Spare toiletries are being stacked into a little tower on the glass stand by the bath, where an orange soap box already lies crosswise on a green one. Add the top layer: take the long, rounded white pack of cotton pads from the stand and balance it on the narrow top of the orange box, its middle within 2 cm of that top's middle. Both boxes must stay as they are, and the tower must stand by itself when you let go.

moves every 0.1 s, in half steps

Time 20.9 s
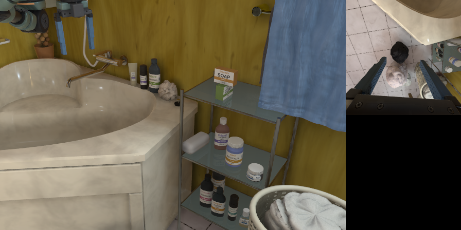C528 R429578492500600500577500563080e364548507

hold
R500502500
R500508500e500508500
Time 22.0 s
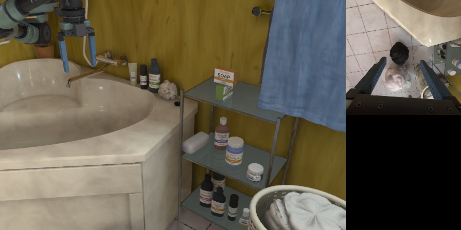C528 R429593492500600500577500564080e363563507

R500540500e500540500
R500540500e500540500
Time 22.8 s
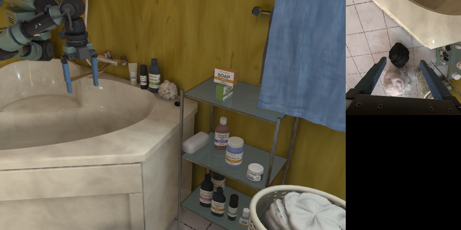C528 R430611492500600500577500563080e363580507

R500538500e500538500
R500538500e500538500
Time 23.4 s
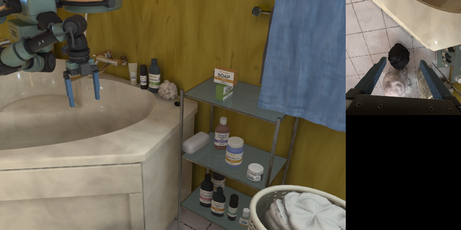C528 R429622492500600500577500563080e363593507

R500538500e500536500
R500536500e500536500
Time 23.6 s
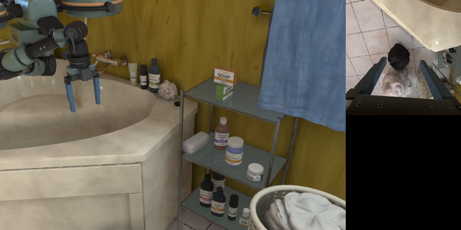C528 R429628492500600500577500563080e363597507

R500532500e501534502
R500536500e501538502
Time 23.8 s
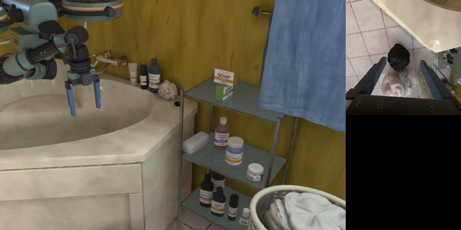C528 R429631492500600500577500563080e363600507

R500542500e500544500
R500542500e500542500
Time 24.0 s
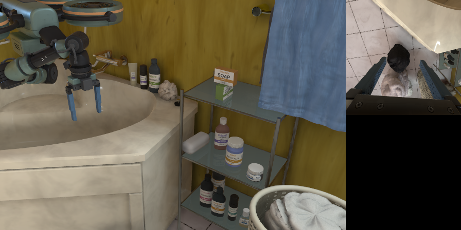C528 R429635492500600500577500563080e363605507

R500540500e500540500
R500542500e500540500
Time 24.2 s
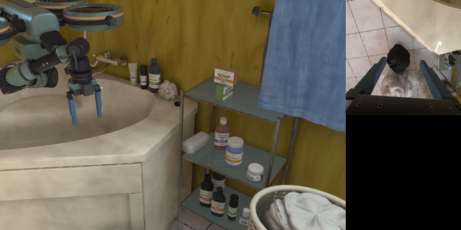C528 R429641492500600500577500564080e363610507

R500542500e500542500
R500542500e500542500
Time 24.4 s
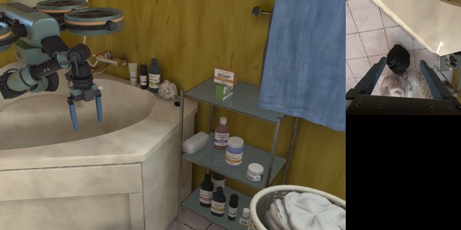C528 R429645492500600500577500564080e363615507

R500540500e500542500
R500540500e500540500
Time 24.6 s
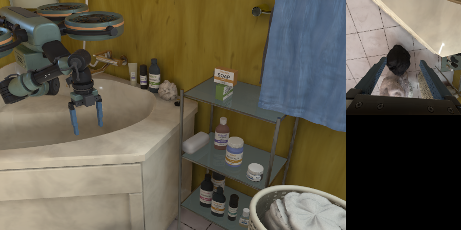C528 R429650492500600500577500563080e363619507

R500538500e500538500
R500534500e501536502
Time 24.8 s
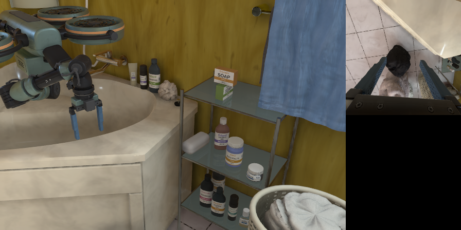C528 R430654492500600500577500563080e363624507

R500528500e504534502
R500520500e503524501
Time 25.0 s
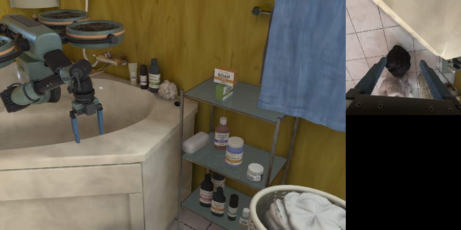C528 R429657492500600500577500563080e364627507

R500512500e500512500
hold
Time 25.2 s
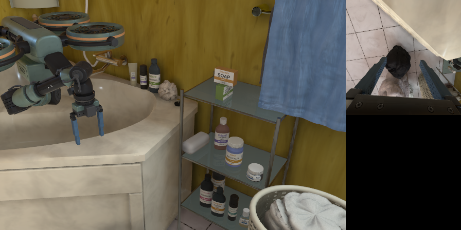C528 R429659492500600500577500564080e364629507

hold
hold
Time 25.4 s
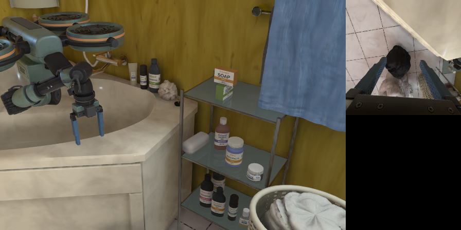C528 R429659492500600500577500564080e364629507

R510504513502504499500e500492504
R522508531502508499500e502482508
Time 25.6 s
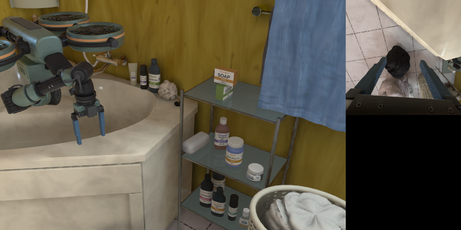C528 R431660494500600501579499562080e364628507

R536510551503512498500e510488506
R547512567504518495500e522496502
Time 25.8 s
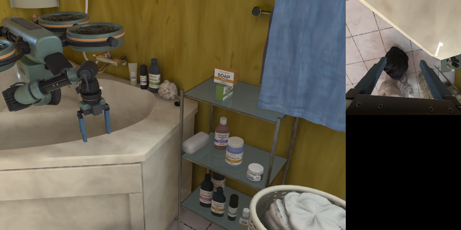C528 R435661500502600502582498557080e365626508

R557516580504522495500e531500501
R563516586506522494500e539498503
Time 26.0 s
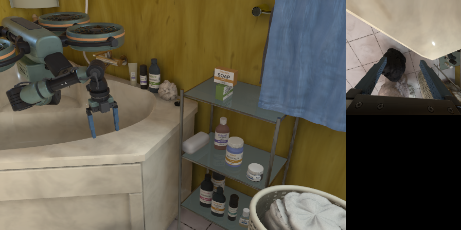C528 R442662509503600503586495550080e369626508

R565514587508524493500e542498506
R564514588508524493500e546496508
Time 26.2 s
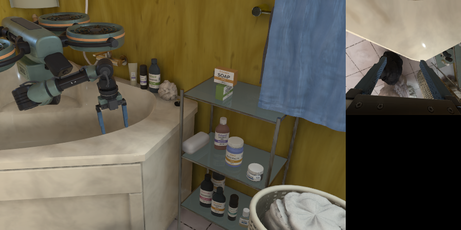C528 R448664517506600505590493544080e373626509

R565514590508524493500e552506507
R566512589507524492500
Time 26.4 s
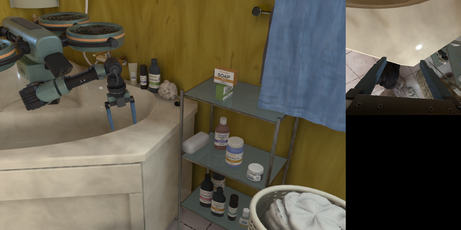C528 R457665529509599507594489533080e379626510

R565512587507524492500
R564512588508524493500
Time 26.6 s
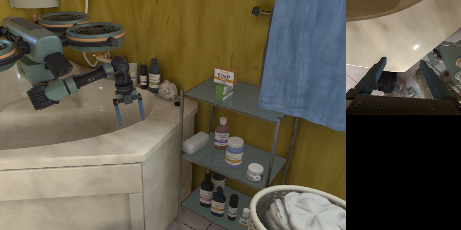C528 R462666537512599508596486526080e385626512

R566510589508524493500
R566508589508526491500
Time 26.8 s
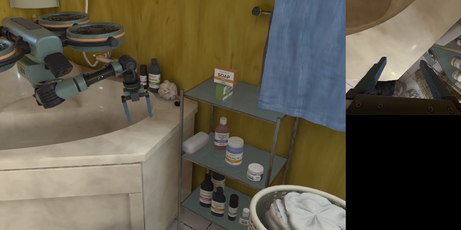C528 R469668547515598510597484517080e393626514

R565506587508526491500
R565506587508524491500e565520530
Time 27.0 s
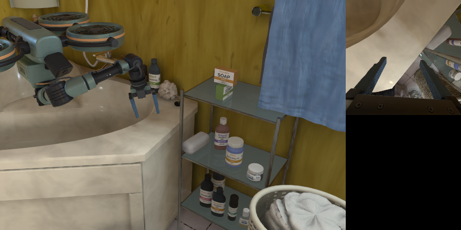C528 R478668559520597511598479504080e399626518

R568504588509526488500e563522534
R568502588511526487500e555506540
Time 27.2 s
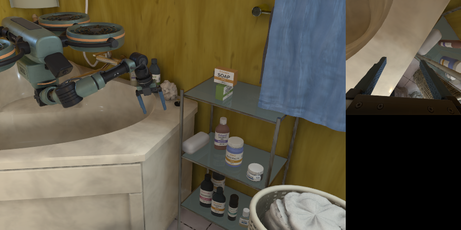C528 R486669569525596513597475493080e407629522

R569502585508526486500
R574502582508526482500
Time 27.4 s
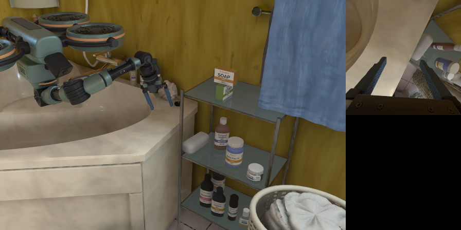C528 R494669579532594513594470483080e413628527

R580504577509524479500
R585508569507522475500e541502548
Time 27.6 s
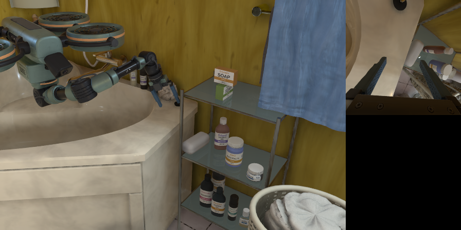C528 R503670587540591512589464474080e418629533

R591512559505520472500e535504545
R595514545502518467500e533512541
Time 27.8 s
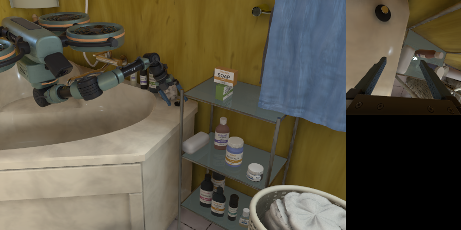C528 R510671592548587511585457468080e422629539

R593518526500514463500e526518529
R589522512497510463500e521524520
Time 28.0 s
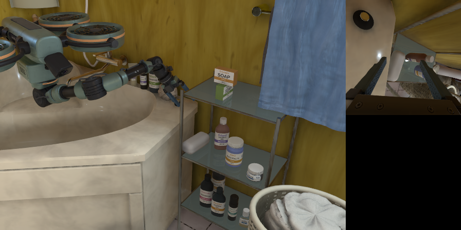C528 R523673596562578507574444463080e426631542

R587526499496508465500e520528519
R584532489497510470500e522534522
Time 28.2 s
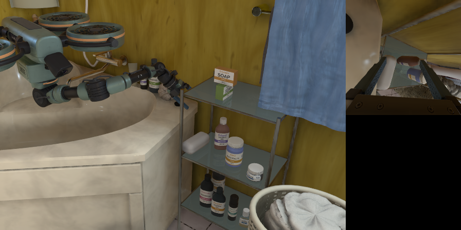C528 R533676596572570504565435461080e428634545

R573540482499514482500e524536530
R559546478503518498500
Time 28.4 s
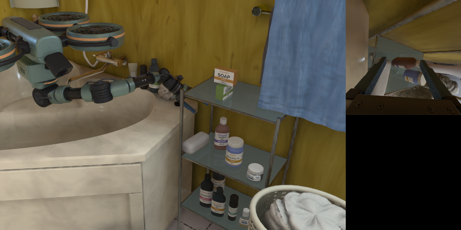C528 R540681595575566500560432457080e431638549

R536544475510520513500
R513544474513518523500
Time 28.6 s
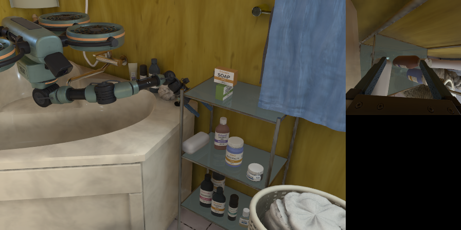C528 R543686592570571498561439450080e434642554

R502544478516516528500
R500544484516516528500
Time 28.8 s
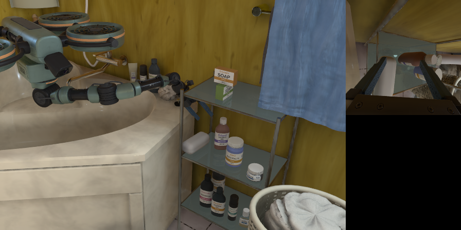C528 R543691590561579498564449443080e435644558

R500544488517514525500
R498546492516510521500
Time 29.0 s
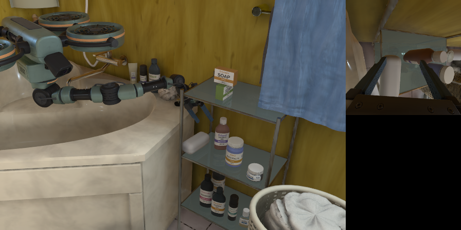C528 R543694589555583500565457438080e437647564

R499540494514508513500
R500530496511506507500
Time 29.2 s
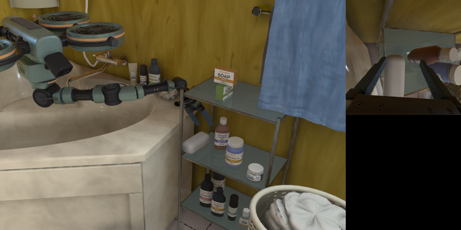C528 R543700588550586504565465433080e438649568

R499516498
R500506500
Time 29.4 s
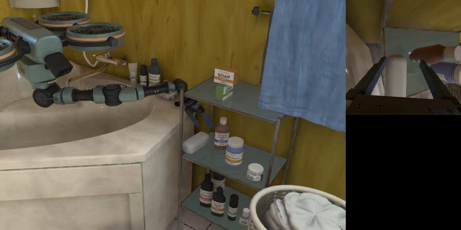C528 R543701588549587505565467432080e438650569

R501500497500500500500
hold
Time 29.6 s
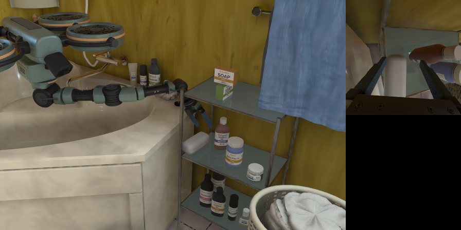C528 R543701588549587505565467432080e438650569

hold
R495508498502500503500
